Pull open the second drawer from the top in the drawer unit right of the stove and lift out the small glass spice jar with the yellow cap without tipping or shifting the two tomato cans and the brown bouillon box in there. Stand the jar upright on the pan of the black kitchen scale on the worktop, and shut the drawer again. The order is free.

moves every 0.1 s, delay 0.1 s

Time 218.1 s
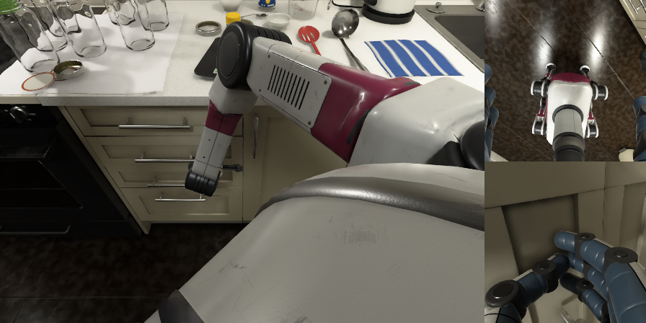C551 R475662389500558582500582442000t500495644i523501646m500508648r477501646e504554346 L413540295500600500571500571126t500576645i523426647m500426647r477426647e446465225

Rt500504499i500498499m500491496r500498499
Ri500496499m500488496r500496499
R500501505501500500500t500499501i500497500m500489497r500498500
hold
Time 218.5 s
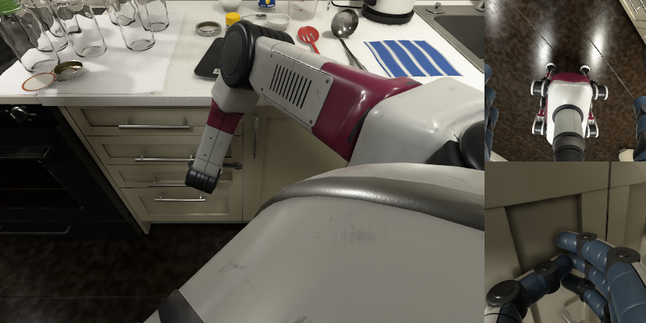C551 R475662390500558582500582442000t500498642i523501645m500509649r477501645e505555347 L413540295500600500571500571126t500576645i523426647m500426647r477426647e446465225

Ri500498500m500490497
R501498502t500494502i500505501m500496497r500505501
R501495496t500484503i500511501m500510499r500511501
R500490485t500479503i500523501m500513498r500523501
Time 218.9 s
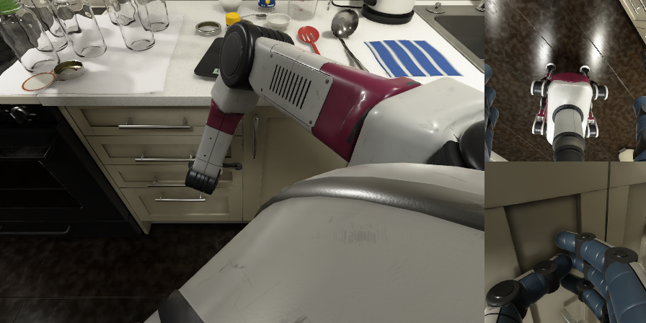C551 R475661390500557582500582443000t500497642i523501646m500509649r477501646e505554347 L413540295500600500571500571126t500576645i523426647m500426647r477426647e446465225

R500485475t500478502i500520500m500511498
R499481466i500515500m500510499r500515500
R500480462t500492500e495485499
R500481464e496488499
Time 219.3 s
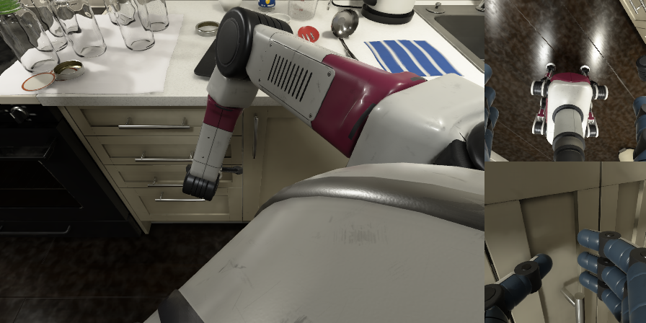C551 R475656380499557582500582443026t500477645i523522647m500520647r477522647e503549347 L413540295500600500571500571126t500576645i523426647m500426647r477426647e446465225

R500483470
R500488478
R499493486
R500497493
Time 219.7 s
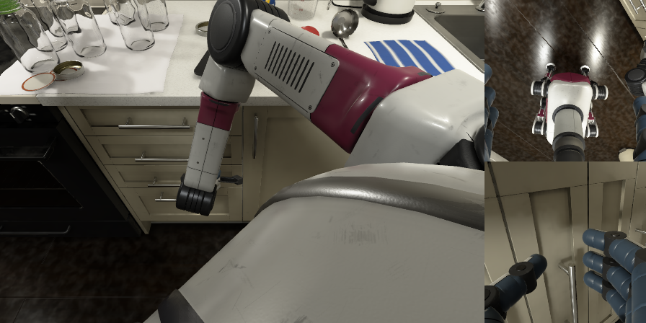C551 R475648368499557582500582443033t500473645i523525647m500524647r477525647e501544346 L413540295500600500571500571126t500576645i523426647m500426647r477426647e446465225

hold
R500500500
hold
hold
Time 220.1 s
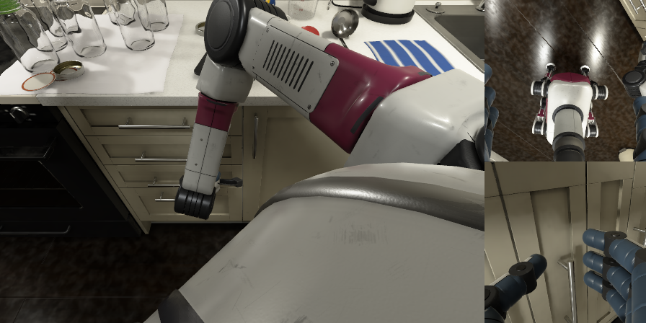C551 R475648366500557582500582443034t500473645i523525647m500525647r477525647e500544345 L413540295500600500571500571126t500576645i523426647m500426647r477426647e446465225

hold
hold
hold
hold
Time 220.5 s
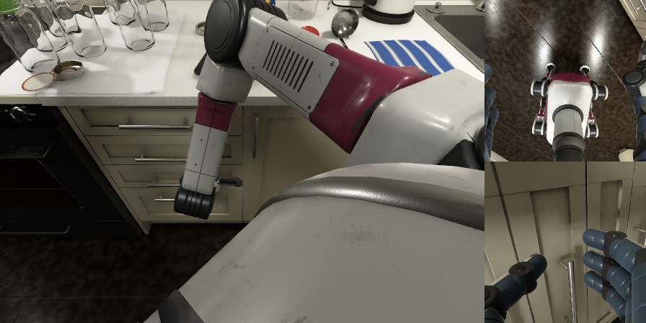C551 R475648366500557582500582443034t500473645i523525647m500525647r477525647e500544345 L413540295500600500571500571126t500576645i523426647m500426647r477426647e446465225

hold
hold
hold
hold
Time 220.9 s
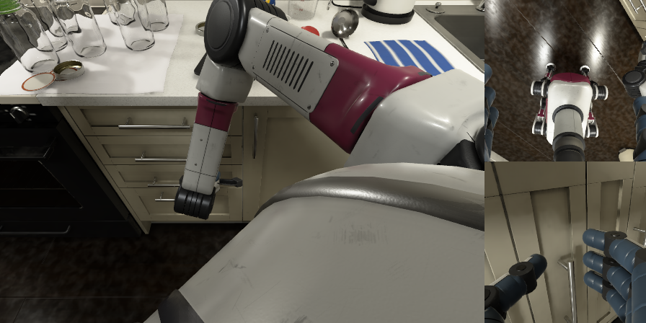C551 R475648366500557582500582443034t500473645i523525647m500525647r477525647e500544345 L413540295500600500571500571126t500576645i523426647m500426647r477426647e446465225

done
